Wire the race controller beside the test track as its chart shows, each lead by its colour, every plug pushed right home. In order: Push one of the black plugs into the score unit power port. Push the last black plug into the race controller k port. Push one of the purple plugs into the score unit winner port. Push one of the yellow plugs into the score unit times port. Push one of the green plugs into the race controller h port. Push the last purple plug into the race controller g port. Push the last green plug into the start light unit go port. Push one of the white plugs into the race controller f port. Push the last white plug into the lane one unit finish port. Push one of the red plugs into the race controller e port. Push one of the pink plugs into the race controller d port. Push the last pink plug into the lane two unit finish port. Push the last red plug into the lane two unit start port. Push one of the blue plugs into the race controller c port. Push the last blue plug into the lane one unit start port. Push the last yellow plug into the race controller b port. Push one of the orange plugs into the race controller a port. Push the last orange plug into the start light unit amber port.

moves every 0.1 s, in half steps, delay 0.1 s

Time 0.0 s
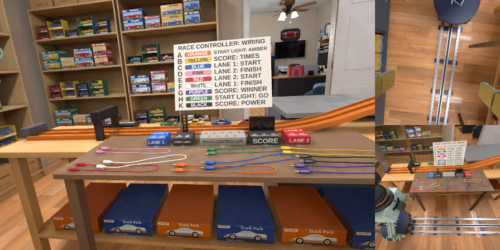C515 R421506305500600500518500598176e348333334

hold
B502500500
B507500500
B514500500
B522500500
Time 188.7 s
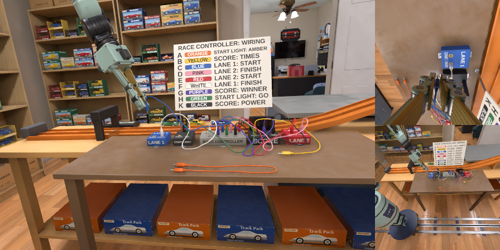C515 R453535464545588483535500594011e384354438

R509544538502476499500
R506548522500480500500
R501544506501484502500
R500532500501490502500
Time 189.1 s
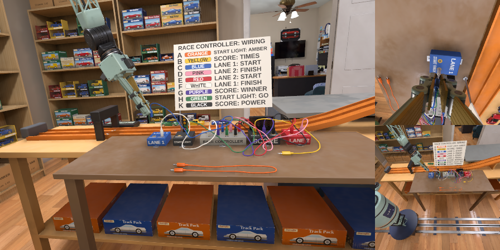C515 R454544471547588489521501598011e387360444

R501518497501494502500
R500508500
hold
hold
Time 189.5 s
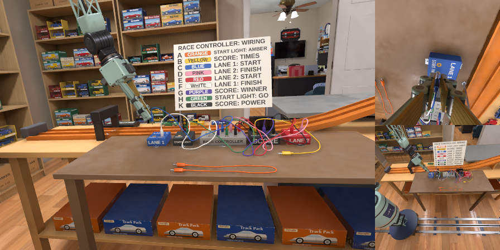C515 R454548471547588491517501599011e389363446

hold
hold
hold
R502500499
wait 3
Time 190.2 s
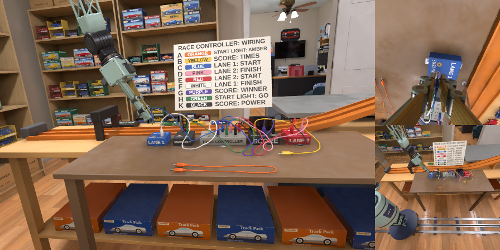C515 R455548471547588491517501599011e390363446

R500514500
R500528500
R500544500499498498500
R498552501498498496500
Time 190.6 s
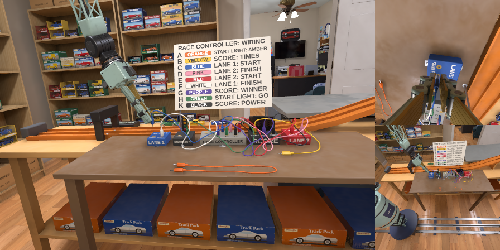C515 R455552471547588491517501599011e391365447

R501546502
R500532500
R499518498
R500514500
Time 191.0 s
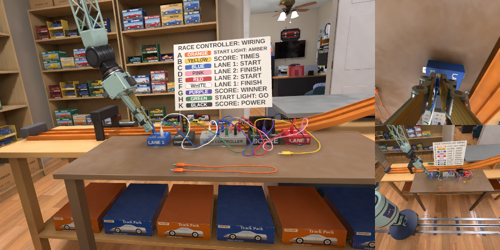C515 R455561471548587491516502599011e394373454

R499514498
R499516498
R499522498
R499522498
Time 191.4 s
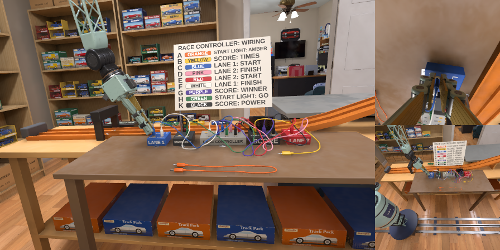C515 R455563471549587491516501599011e396375455

R499524498
R499524498
R499518498
hold
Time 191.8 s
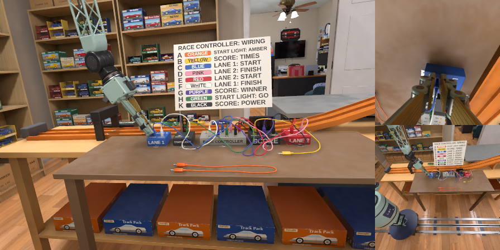C515 R455564471550586491516501599011e396377457

hold
R499510498
R499502498500500504510
R499502498500500504509
hold
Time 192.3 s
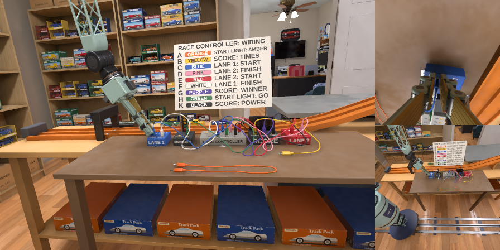C515 R455564471549586491516501599011e396377456

hold
R500498500
R500494500
R498488501499500503500
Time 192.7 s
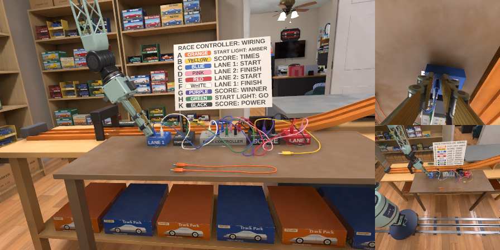C515 R455564471548587491516502599020e396376456

R496476500495500504500
R496466500492498506500
R493454503491496509500
R492446502492498512500
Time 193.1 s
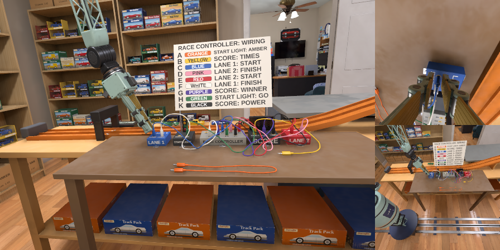C515 R454559471546588488515505599020e394372453

R493438499493498514500
R500438496497498517500
R508440488499502518500
R518444476502504519500
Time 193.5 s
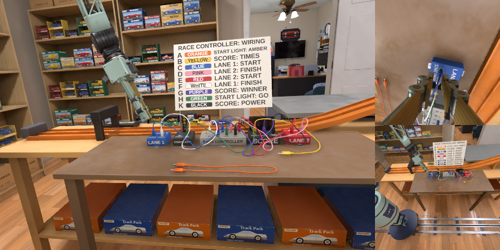C515 R453547471538591485512511599020e390362445

R528456470503506521500
R540466462504506522500
R546476457503508525500
R549482453504508527500
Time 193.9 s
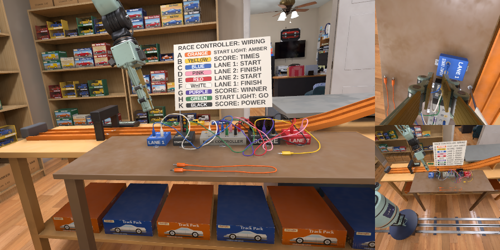C515 R458536465524596486514511598020e394355431

R551490457506508532500
R552492456508510536500
R554496455508510542500
R554500455511510548500
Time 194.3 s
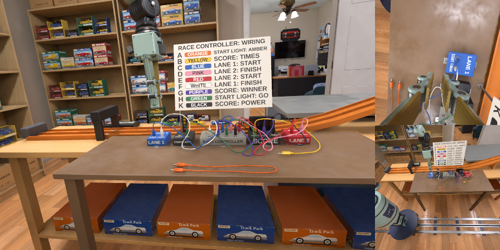C515 R469533455500599489518511598020e408358420

R558504454514508551500
R557506452516508550500
R553506453515508548500
R549504453515504548500
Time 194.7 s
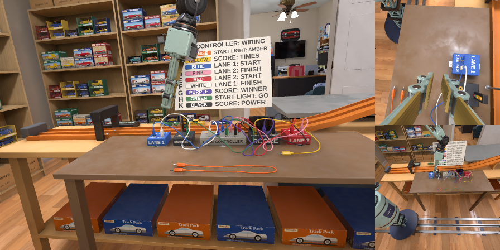C515 R482533446465594499521509597020e432375409

R545502455516502545500
R542502457515500542500
R536502459514498540500
R533504463514496540500
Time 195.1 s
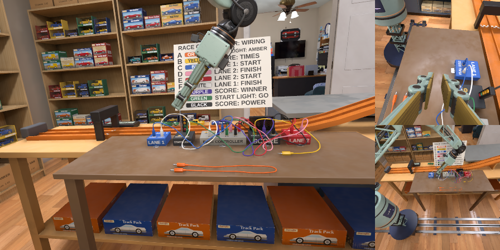C515 R492532437437577509520504598020e454399399

R527506468512496536500
R517506479508496527500
R506504489504496518500
hold
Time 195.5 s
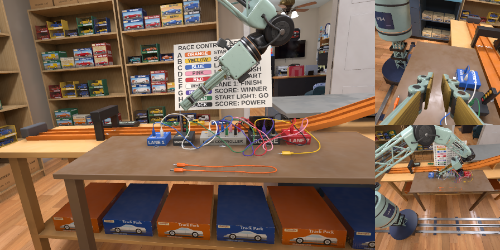C515 R499532430420559514517500599020e467423393

hold
R497502499
hold
hold
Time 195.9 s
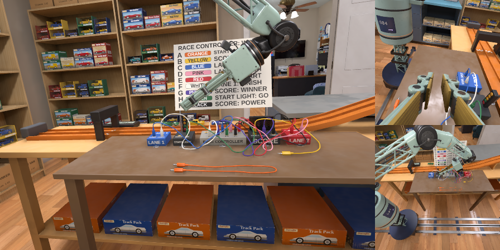C515 R499532430418556513516500599020e469427393

R500500500
B504500500
B511500500
B521500500
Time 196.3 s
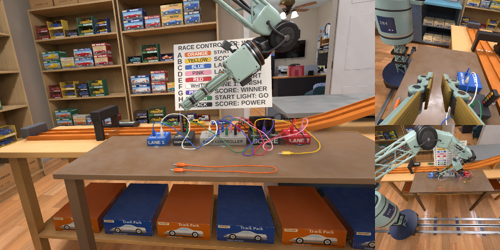C515 R500532430418556513516500599020e469427393

B531500500
B540500501
B548500501
B554500500
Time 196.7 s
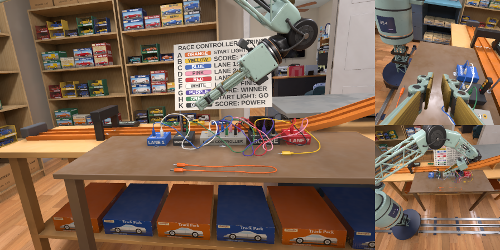C515 R514532428418556513516500599020e481427391

B559500500
B562500501
B564500501
B564499501
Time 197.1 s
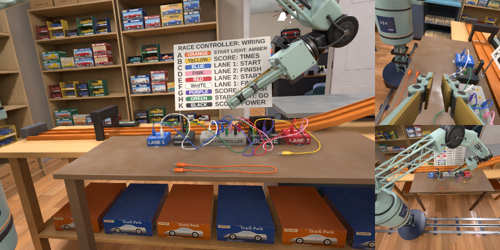C515 R540533424418556513515500599020e506427387

B562499500
B559500500
B554500501
B548500501
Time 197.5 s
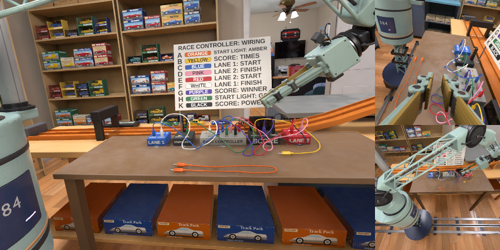C515 R566533419418556513515500599020e533427383

B541500500
B532500500
B523500500
B513500500
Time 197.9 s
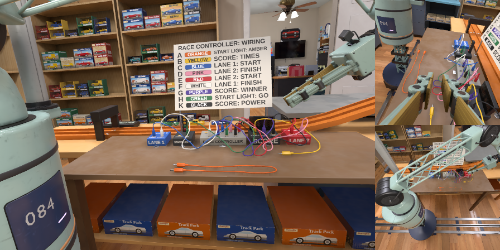C515 R582533417418556512515500599020e551427380

hold
hold
R499512498500500500500 B500500500
R503532497501500502500
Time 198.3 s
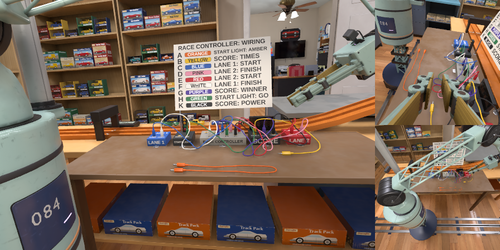C515 R584533416418556512515500599020e554427380

R503558497501500506500
R503578497502500508500
R501596497502502508500
R501600497502502508500
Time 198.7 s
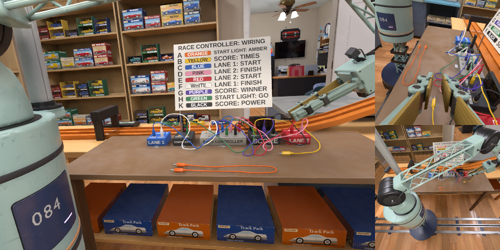C515 R585546416416552513515500599020e557438380

R500586500502502508500
R500568500503502505500
R500542500
R500524500500500500500
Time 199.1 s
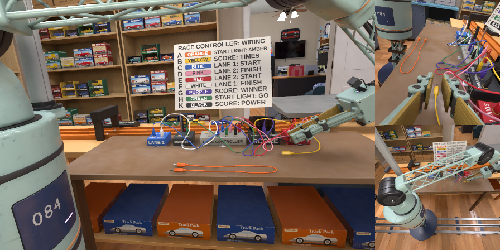C515 R585563415413547514516500599020e562459380

R501510502
hold
hold
hold
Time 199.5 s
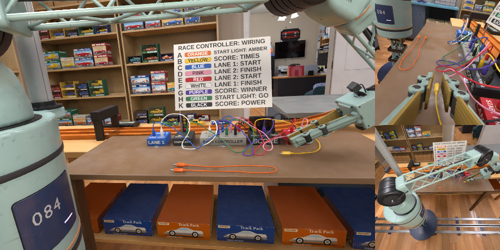C515 R585565415413547514516500599020e562463380

hold
R496506500
R492512502
R489522505
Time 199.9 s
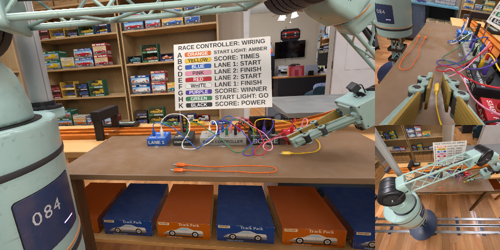C515 R584566415413547514516500599020e562462380

R489526505
R489526505
R492522502
R496516502
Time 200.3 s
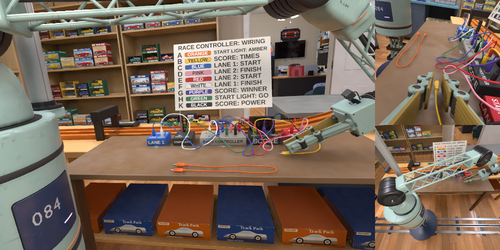C515 R582571416413547514516500599020e562464381

R500510500
R500506500
hold
hold
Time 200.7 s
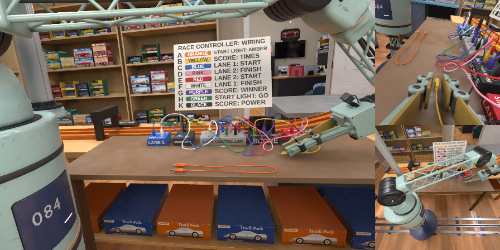C515 R582574416413547514516500599020e562466381

R500498500500502500480
hold
hold
hold
